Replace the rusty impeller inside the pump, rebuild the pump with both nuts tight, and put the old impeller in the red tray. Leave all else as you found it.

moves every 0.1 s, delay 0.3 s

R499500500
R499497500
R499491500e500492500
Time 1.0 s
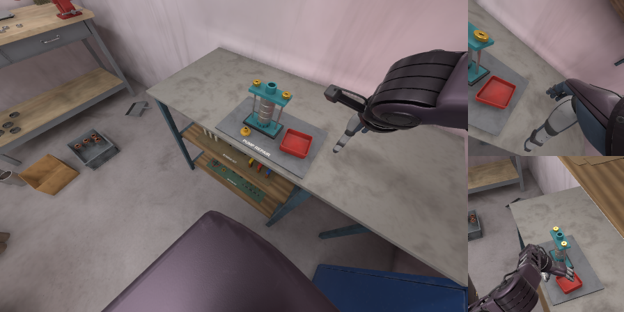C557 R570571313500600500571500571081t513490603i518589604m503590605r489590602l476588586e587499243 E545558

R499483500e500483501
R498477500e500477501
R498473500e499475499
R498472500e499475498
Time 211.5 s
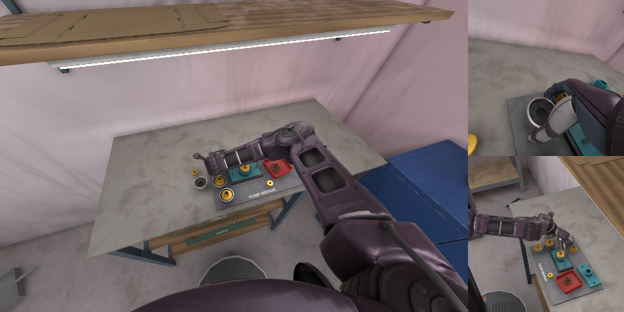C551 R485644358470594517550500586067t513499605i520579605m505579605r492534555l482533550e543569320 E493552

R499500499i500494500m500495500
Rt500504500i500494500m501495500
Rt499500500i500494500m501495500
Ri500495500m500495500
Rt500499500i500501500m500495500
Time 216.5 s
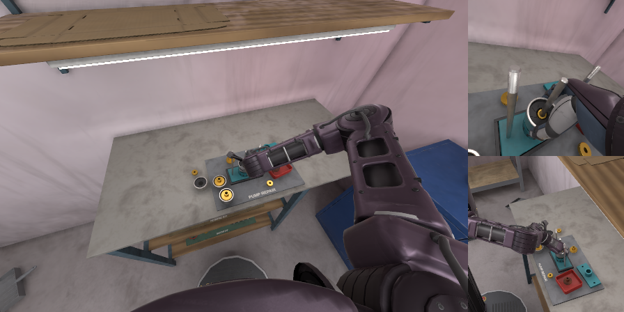C551 R516633350470594517550500586051t513505605i520568605m505569605r492536547l482535543e572555316 E493552

hold
hold
R499500499
hold
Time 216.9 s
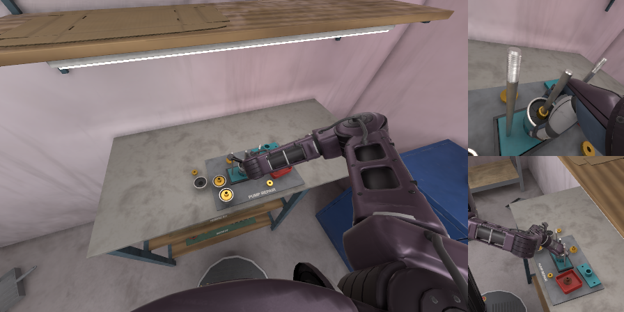C551 R516636350470594517550500586051t513505605i520568605m505569605r492536547l482535543e573559316 E493552

hold
Rt500511499i499494499m500495499
Rt500499500i500499500m500499500
Rt500498500i500502500m500502500
Rt500496500i500504500m500504500
Rt500494500i500511500m500510500r500500501l500500501
R499499499t500495500m500509500r500497503l501498502
R499494499t499500500i500506500m500505500r500499505l500498504
R499487499t500502500r500499503l500499503
R500474499t500502500r500500502l500500502
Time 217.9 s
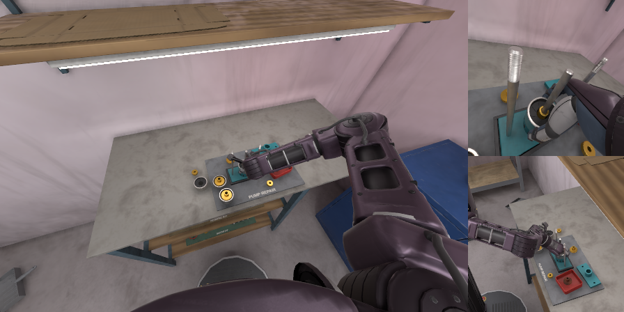C551 R516636350470594517550500586062t513500605i520574605m505574605r492536547l482535543e573559315 E493552

R500463499r500500502l500500503e508476498
R499454499
R499449499r500500502e507465496
R498447499r500500502l500500501e508464494
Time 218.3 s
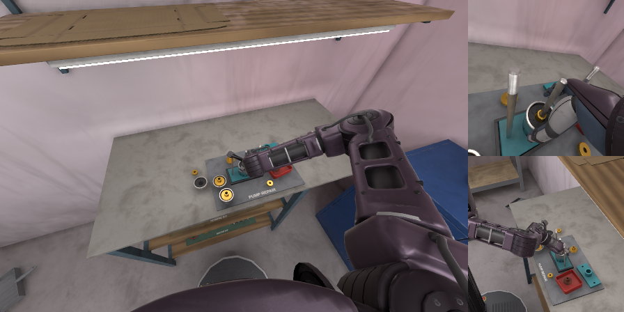C551 R516630350470594517550500586068t513499605i520580605m505579605r492534552l482533546e575556315 E493552

R496450501499501499500e499457495
R489467509497505495500l501500501e474459504
R481485518494510491500r500500501e450464512
R476500523492513489500e438475514
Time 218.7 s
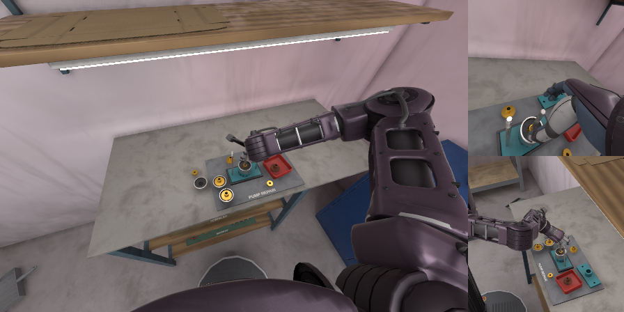C551 R516610350470594518550500586067t513499605i520580605m505579605r492534554l482533549e578542313 E493552

R476508525492513489500e440491512
R477511524492513490500e444508511
R479514522492513491500e449519509
R481524519493511492500
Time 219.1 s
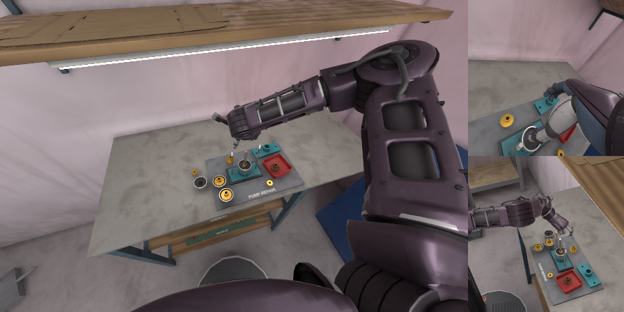C551 R510602357482597513560501580067t513499605i520580605m505579605r492534555l482533550e561528317 E493552

R484535515494509494500
R490545509
R496549503
R500547499501500500500e489531499
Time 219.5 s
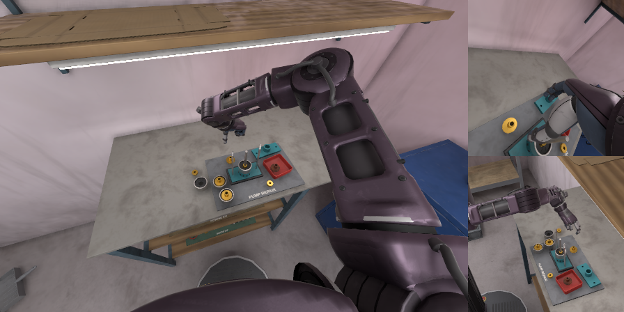C551 R502609366497600503574500568067t513499605i520580605m505579605r492534555l483533550e539534320 E493552

R501541498
R500529499
R500518499
R500508499
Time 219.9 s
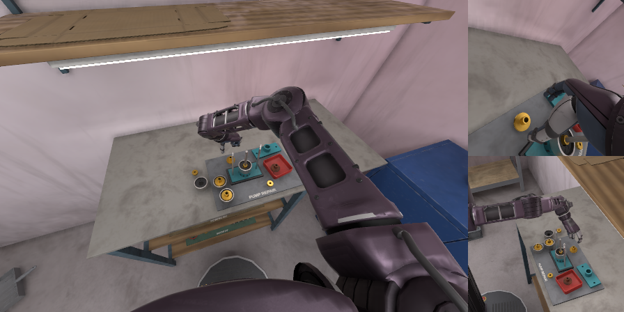C551 R499628368499600500577501564067t513499605i520580605m505579605r492534555l483533550e531550321 E493552

hold
R499500499
hold
hold
